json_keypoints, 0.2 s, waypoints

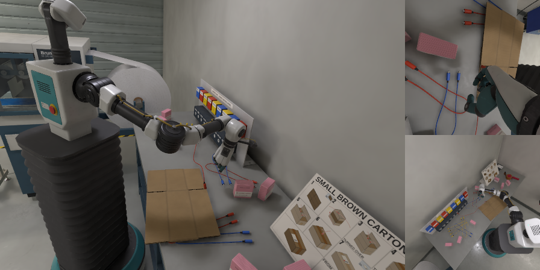R 343 -622 116, 54 24 -81, -84 1 -55, 14, tips 18 26 106, 17 67 108, 6 43 74, -10 40 66, -22 39 59. Base. Camera -544 -929 764, 79 40 -47, 49 -87 9
{"arm": {"points": [278.3, -650.9, 213.2, 356.6, -621.9, 125.3, 328.5, -621.5, 106.9], "thumb": [17.6, 26.5, 106.2], "index": [17.2, 67.0, 107.6], "middle": [6.4, 43.3, 73.7], "ring": [-9.5, 40.3, 65.7], "little": [-21.6, 39.2, 59.3]}, "base": [0.0, 0.0, 0.000]}

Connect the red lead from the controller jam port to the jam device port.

{"arm": {"points": [227.3, -665.9, 187.2, 308.4, -628.7, 105.2, 280.5, -620.3, 88.3], "thumb": [17.2, 25.6, 107.0], "index": [17.0, 66.8, 107.5], "middle": [6.4, 43.4, 73.0], "ring": [-9.5, 40.4, 65.7], "little": [-21.4, 39.0, 58.7]}}
